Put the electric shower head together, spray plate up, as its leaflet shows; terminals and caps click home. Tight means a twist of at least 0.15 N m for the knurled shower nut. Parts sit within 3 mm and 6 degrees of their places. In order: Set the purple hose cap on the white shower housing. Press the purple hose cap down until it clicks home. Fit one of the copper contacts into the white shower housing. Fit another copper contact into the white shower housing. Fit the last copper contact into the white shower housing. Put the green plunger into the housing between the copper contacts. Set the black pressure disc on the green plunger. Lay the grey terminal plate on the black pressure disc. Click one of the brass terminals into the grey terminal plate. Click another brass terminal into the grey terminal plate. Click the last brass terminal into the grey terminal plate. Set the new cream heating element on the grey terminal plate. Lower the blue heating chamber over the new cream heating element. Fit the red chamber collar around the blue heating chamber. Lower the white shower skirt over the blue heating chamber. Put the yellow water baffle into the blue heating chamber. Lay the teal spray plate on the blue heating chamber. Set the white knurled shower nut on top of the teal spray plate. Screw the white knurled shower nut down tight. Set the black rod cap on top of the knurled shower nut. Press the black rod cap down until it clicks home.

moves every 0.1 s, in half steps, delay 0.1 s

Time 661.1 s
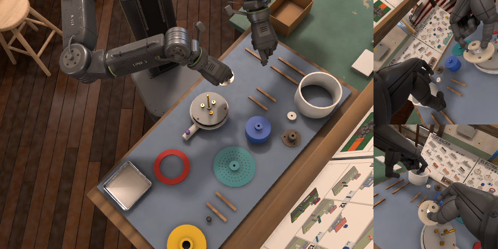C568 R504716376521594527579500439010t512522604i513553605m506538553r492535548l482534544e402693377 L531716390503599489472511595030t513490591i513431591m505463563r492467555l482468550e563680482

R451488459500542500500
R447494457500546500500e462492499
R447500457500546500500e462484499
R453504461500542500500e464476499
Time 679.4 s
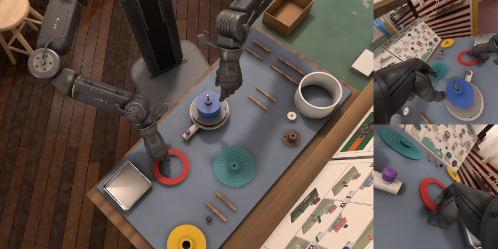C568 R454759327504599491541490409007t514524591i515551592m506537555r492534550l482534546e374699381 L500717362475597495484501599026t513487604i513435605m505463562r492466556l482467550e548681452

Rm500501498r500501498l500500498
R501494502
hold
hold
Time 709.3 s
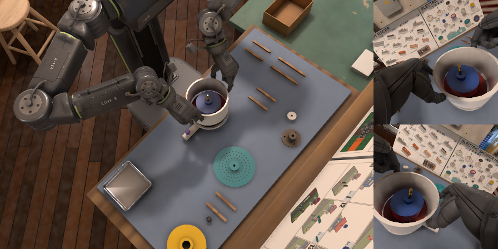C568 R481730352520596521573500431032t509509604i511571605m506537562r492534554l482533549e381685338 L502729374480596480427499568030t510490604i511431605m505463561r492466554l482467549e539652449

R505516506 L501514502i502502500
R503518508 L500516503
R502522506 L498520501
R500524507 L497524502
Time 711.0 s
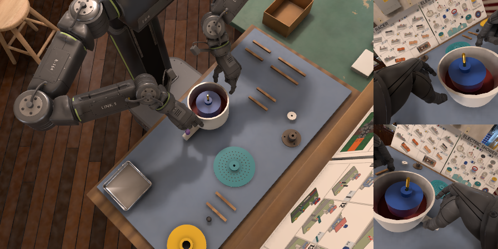C568 R479735350520596521573500431042t512502605i512576605m506537562r492534555l482532550e380687339 L504735377480596479427499568034t512493604i512429605m505463562r492466556l482468550e541656449

R497444500 L528462527
R496446501 L548466547
R497456500 L567472562e531480592
R498472501 L581476574e534484612
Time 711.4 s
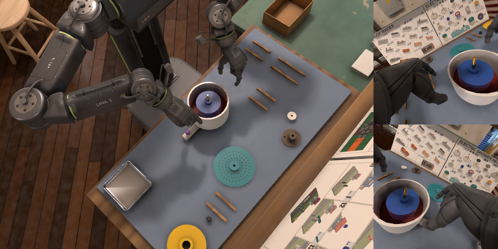C568 R478727349520596521573500431042t512502605i512577605m506537562r492534555l482532550e379685339 L510729382480596479427500568035t512493604i512429605m505463562r492466556l482467550e543651457

L589476581e539504628
L591476584e540526643
L591476584e535548649
R500500503 L591478584e524558652
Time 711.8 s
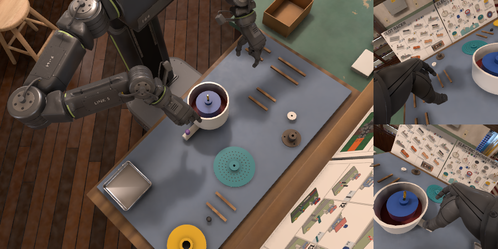C568 R478724349520596521573500431042t512502605i512577605m506537562r492534555l482532550e378684339 L527724398480596479427500568035t512493604i512429605m505463562r492466556l482467550e551653486

L591476584e511566647
L592476586e497570642
L591476584
L587478582
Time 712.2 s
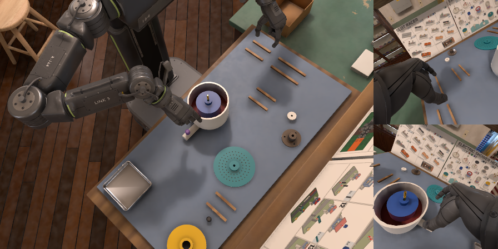C568 R478724349520596521573500431042t512502605i512577605m506537562r492534555l482532550e378684339 L541720411480596479427500568035t512493604i512429605m505463562r492466556l482467550e552662506

L581478574
L565482559
L544488542
L524492525
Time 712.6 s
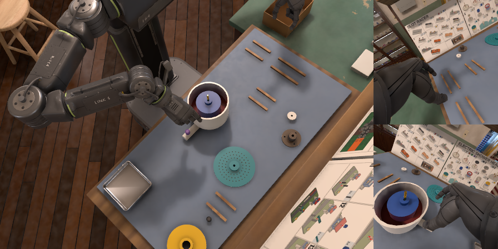C568 R479724349520596521573500431042t512502605i512577605m506537562r492534555l482532550e378684339 L555717424480596479427500568035t512493604i512429605m505463562r492466556l482467550e546672525

hold
L502498503
hold
hold
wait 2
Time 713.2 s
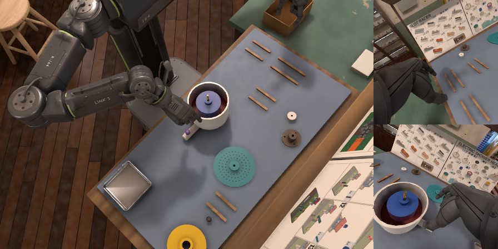C568 R479724349520596521573500431042t512502605i512577605m506537562r492534555l482532550e378684339 L556717425480596479427499568035t512493604i512429605m505463562r492466556l482467550e545673526

L500500503
R500500503
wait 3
R498498501
B500493500
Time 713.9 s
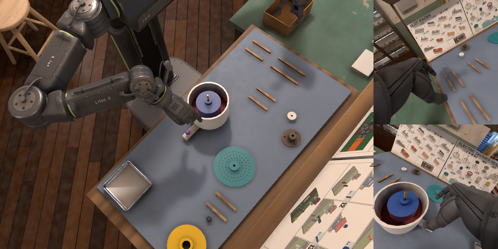C568 R479725349520596521573500431042t512502605i512577605m506537562r492534555l482532550e378684339 L557717425480596479427499568035t512493604i512429605m505463562r492466556l482467550e545673526

B500480500
B500465500
B500454500
B500445499
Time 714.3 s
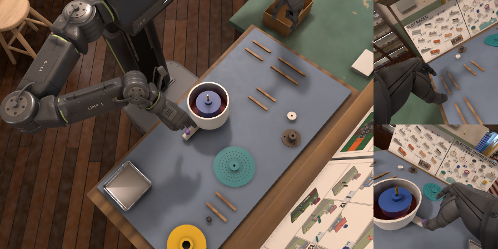C568 R472724343519596521573500431042t512502605i512577605m506537562r492534555l482532550e373684334 L550717419480596479427499568035t512493604i512429605m505463562r492466556l482467550e540673521

R496500498 L496498498 B500441499
B501441500
B501445500
B500452500
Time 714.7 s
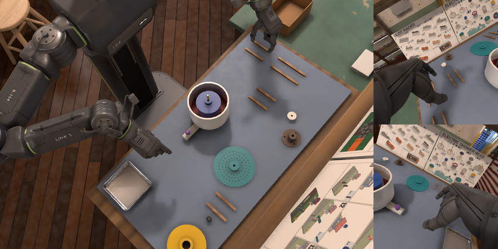C568 R454725323520596521573500431042t512502605i512577605m506537562r492534555l482532550e356684316 L532717399480596480427499568035t512493604i512429605m505463562r492466556l482467550e523673503

B500463500
B500476500
hold
hold
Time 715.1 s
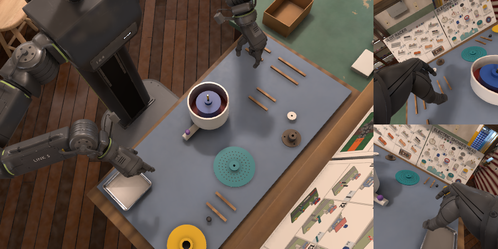C568 R444725312520596522573500431042t512502605i512577605m506537562r492534555l482532550e345684303 L522716388480596480427499569035t512493604i512429605m505463562r492466556l482467550e512673490

hold
hold
hold
hold
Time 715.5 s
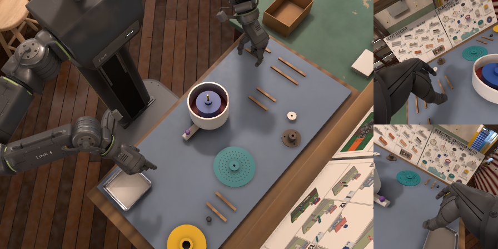C568 R446724314520596521573500431042t512502605i512577605m506537562r492534555l482532550e345684303 L524717390480596479427499568035t512493604i512429605m505463562r492466556l482467550e512673490

hold
hold
hold
R506506485
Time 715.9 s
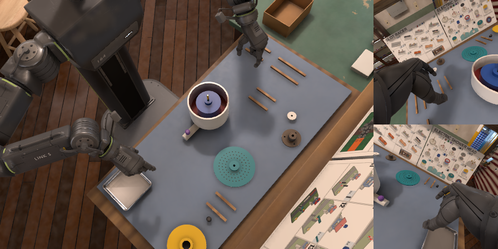C568 R445724313520596521573500431042t512502605i512577605m506537562r492534555l482532550e345684303 L523717389480596479427499569035t512493604i512429605m505463562r492466556l482467550e512673490

R513514465
R527526437
R538534414498500501500
R546542398
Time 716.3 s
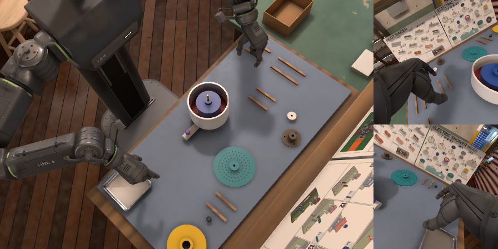C568 R449727306519596522573501431042t512502605i512577605m506537562r492534555l482532550e347684303 L523717389480596479427499568035t512493604i512429605m505463562r492466556l482467550e512673490

R548546388
R550548384497500500500
R549548383496500501500e570510483
R552546383
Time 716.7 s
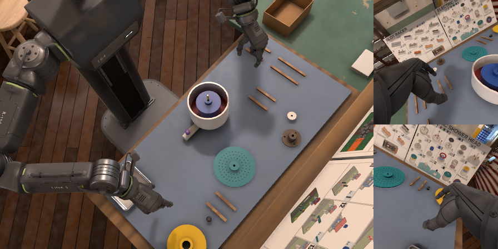C568 R458736287518596522573501432042t512502605i512577605m506537562r492534555l482532550e355687300 L523717389480596479427499568035t512493604i512429605m505463562r492466556l482467550e512673490

R552546383
R550544387496500501500
R546542395
R538534414
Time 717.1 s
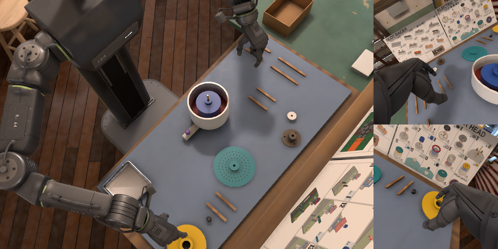C568 R467744267517596521574502432042t512502605i512577605m506537562r492534555l482532550e370690298 L523717389480596479427499568035t512493604i512429605m505463562r492466556l482467550e512673490

R527524437
R513512465
R506504485
hold
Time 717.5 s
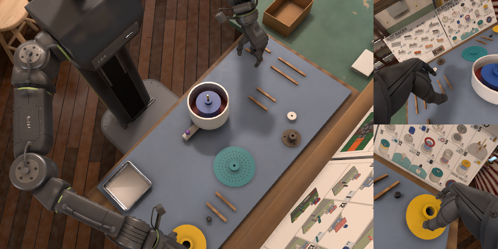C568 R472748256517597520573501432042t512502605i512577605m506537562r492534555l482532550e381694298 L523717389480596479427499569035t512493604i512429605m505463562r492466556l482467550e512673491

hold
hold
R498512501499500498500t500502500i500498500
R498524501t500504500i500496500
R497534500i500496500
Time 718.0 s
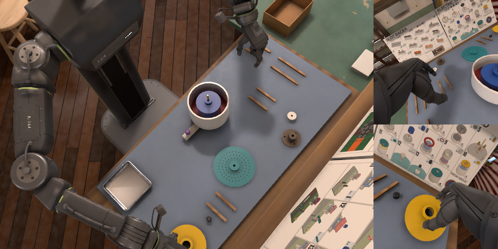C568 R472749256517597519573500432041t512502605i512576605m506537562r492534555l482532550e382694298 L523717389480596479427499569035t512493604i512429605m505463562r492466556l482467550e512673491

R497532500t500503500i500496500
R497522500t500503500i500496500
R498510501t500503500i500496500
Rt500503500i500495500
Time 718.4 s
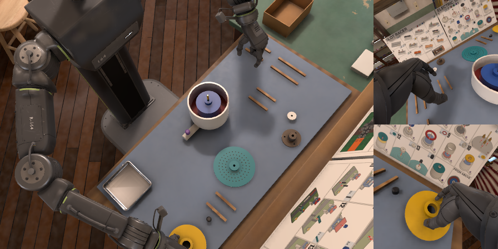C568 R472755256518597519573500432034t512507605i512570605m506537562r492534555l482532550e383697299 L523717389480596479427499569035t512493604i512429605m505463562r492466556l482467550e512673490

Rt500503500i500495500
Rt500504500i500495500
Rt500504500i500495500
Rt500504500i500499500
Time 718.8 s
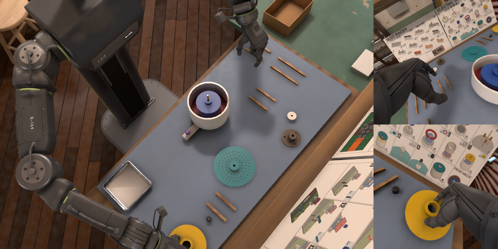C568 R472755256518597519573500432029t512509605i512565606m506537562r492534555l482532550e383697299 L523717389480596479427499569035t512493604i512429605m505463562r492466556l482467550e512673490

Rt500505500
hold
Rt500505500
hold
R498498501t500502500i501497500
R498484504t500506499i501491499m500500499r500500499l500501499
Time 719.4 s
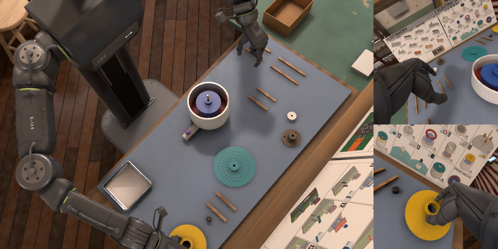C568 R472755256518597519573500432024t513515605i512565606m506537562r492534555l482532550e383697299 L523717389480596479427499569035t512493604i512429605m505463562r492466556l482467550e512673490

R500470510t500510498i501487498m500500497r500500497l501500498
R502458526499498498500i501489498l501500498
R506456548497496500500t501506499i501494499m500500497r500500498l501500498e481472494
R512456576500492500500t501505499i501496499m500500497r500500498l500500498e481468494
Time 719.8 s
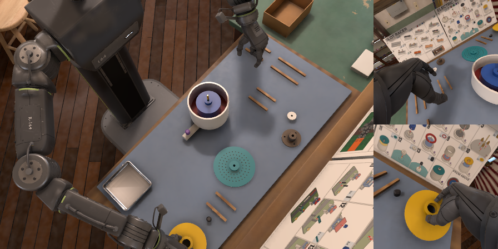C568 R472751257518597519574500432022t513515604i512563605m506537560r492534553l483533548e381695299 L523717389480596479427499569035t512493604i512429605m505463562r492466556l482467550e512673490

R518454600500488500500t501506499i501494499r499500498l500500498
R520454616500486500500t500508499i500493499m500500497r499500498
R519454621500484500500t500509499i500491499r500501498l500501498
R520452623502484499500t501510499i501490499m500500498r500501498
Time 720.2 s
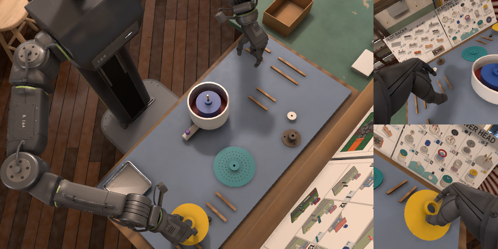C568 R475744273517597519577499437022t513515604i513563605m506537557r492534551l482533546e377690298 L523717389480596479427499569035t512493604i512429605m505463562r492466556l482467550e512673491

R521450624503484500500t501511498i502489498m500500498l500501498
R521452624503486500500i502488498m500500498r500501498
R521452624501486502500t501513497i501487497m500501498l500501499e524480499
R521452624500486500500l500501499e530476500
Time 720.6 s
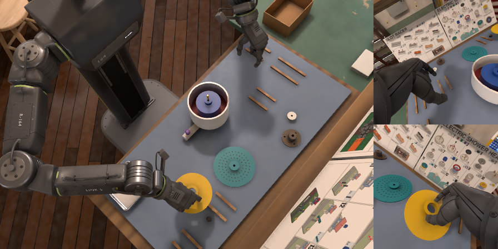C568 R478736294515597520583499444022t513515604i513562605m506537554r492535548l482534544e376688297 L523717389480596479427499569035t512493604i512429605m505463562r492466556l482467550e512673490

R521452624500484500500
R520452626503484500500
R521452624503484500500t501513498r499501499
R520452623500484500500
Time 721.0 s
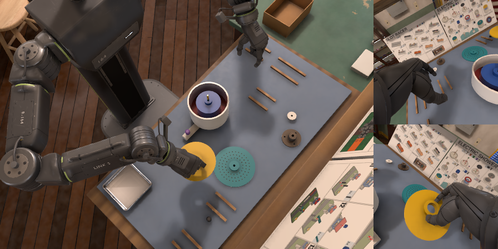C568 R482726318513597522588499452022t513515604i512562605m506538553r492535547l482535543e384683298 L523717389480596479427499569035t512493604i512429605m505463562r492466556l482467550e512673490

R520452623500486500500
R520454623500486500500e568472514
R520456623502486499500e576470521
R523466620502488499500e578474524
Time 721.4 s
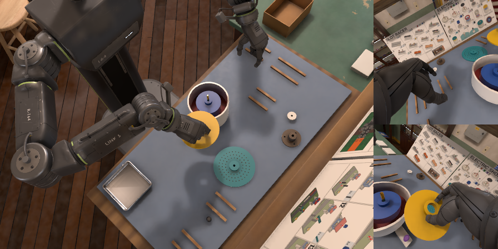C568 R486718340511597523592499460022t513515604i512562605m506538553r491536547l482535543e396678300 L523717389480596479427499569035t512493604i512429605m505463562r492466556l482467550e512673490

R526482614502490499500e583484530
R524500595
R521516574
R514538545
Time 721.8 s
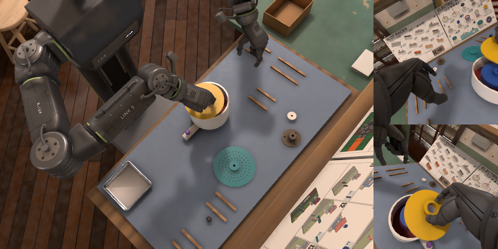C568 R490716359510597523593499465022t513515604i512562605m506538553r491536547l482535543e408676305 L523717389480596479427499569035t512493604i512429605m505463562r492466556l482467550e512673490

R505554524t501512498i502490498
R499558508t500508499i501493499
R497552502t500506499i501494499m500499501r500500501l500500501
R497534500m500499502r500499502l501499502
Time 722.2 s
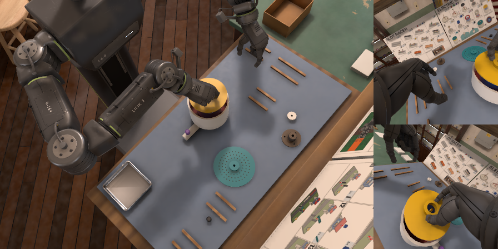C568 R492723363510597524594499465022t513515604i512562605m506538553r491536547l482535543e411681307 L523717389480596479427499569035t512493604i512429605m505463562r492466556l482467550e512673490

Rm500499503
Rr500500502
hold
hold
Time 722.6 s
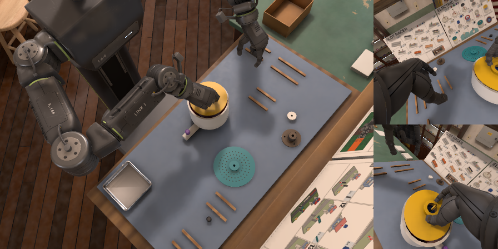C568 R492728363510597524594499465022t513515604i512562605m506537556r491535549l482534545e411684307 L523717389480596479427499569035t512493604i512429605m505463562r492466556l482467550e512673490

hold
hold
R494498499
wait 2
R497498500
hold
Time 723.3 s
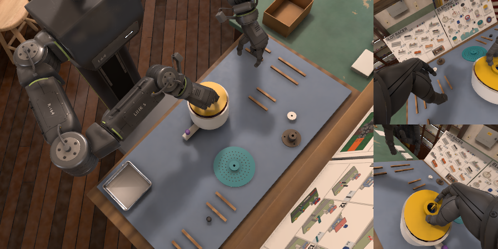C568 R491728363510597524594499465022t513515604i512562605m506537556r491535550l482534545e411684306 L523717389480596479427499569035t512493604i512429605m505463562r492466556l482467550e512673490

hold
R499504498500500503500
R499510498
R499516498
R497518500498500501500
R497518500e504504502
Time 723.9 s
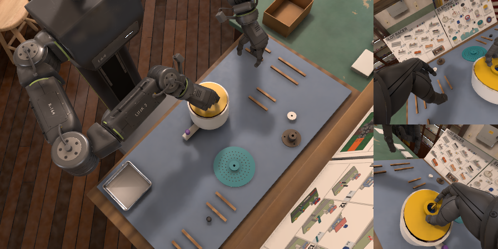C568 R492730363509597524594500465022t513515604i512562605m506537556r491535550l482534545e411685307 L523717389480596479427499569035t512493604i512429605m505463562r492466556l482467550e512673490

R497518500
hold
hold
hold
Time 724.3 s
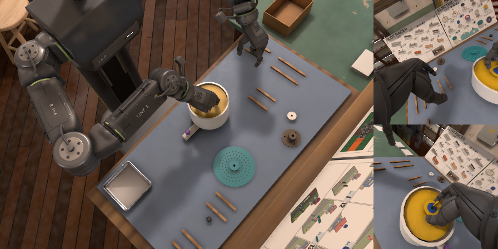C568 R492733363508597523594500465022t513515604i512562605m506537556r491535550l482534545e412685307 L523717389480596479427499569035t512493604i512429605m505463562r492466556l482467550e512674490

hold
Lt500502501i501497501m500500504
Lt500507501i503491501m499496520
Lt500513500i505487500m499476537
Lt500514498i505489499m500456536
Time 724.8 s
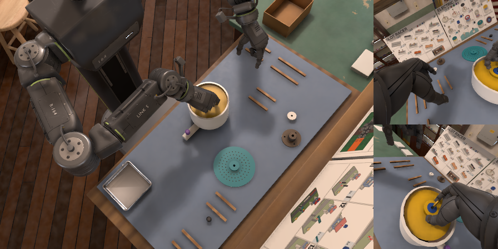C568 R492733363508597523594500465022t513515604i512562605m506537556r491535550l482534545e412685307 L523717389480596479427499569050t512501605i515419606m504458585r492466556l482467550e512674490

Li505492498m501454520
Lm501472505
Lm501486500
hold
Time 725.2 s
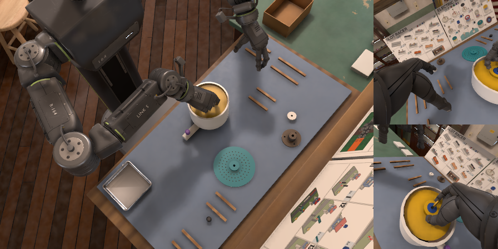C568 R492733363508597523594500465022t513515604i512562605m506537556r491535550l482534545e412685307 L523717389480596479427499569081t512510603i520413605m505414605r492466556l482467550e512674490

Rt501506500i501495500
Rt500502500i500498500
R497500500500498500500t500499500i500501500
hold
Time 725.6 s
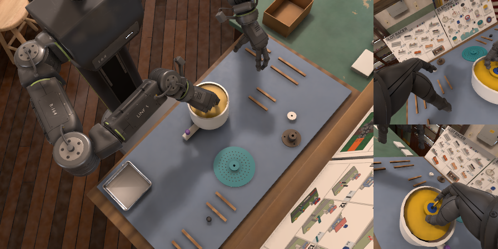C568 R492733363508597523594500465023t513514605i512563605m506537556r491535550l482534545e412685307 L523717389480596479427499569081t512510603i520413605m506410605r492466556l482467550e512674490

R497500500500500500500t500498500i500502500
Rt500498500i500502500
Rt500495500i500505500
R497488500t500492500i500510500m500500503r500500502l500500501
R498474497t500492500i500510500m500500505r500500503
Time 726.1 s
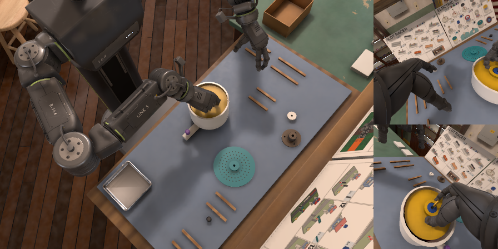C568 R492733362508597523594500465029t513510604i512567605m506537556r491535550l482534545e412685307 L523717389480596479427499569081t512510603i520413605m506410605r492466556l482467550e512674490

R504466485t500496500i500505500m500500505l500500501
R509470468t500499500i501500500l500500501
R518480441497500500500t500501500i500498500r500500502l500500501
R529490416496500501500m500500501l500500501e480492490
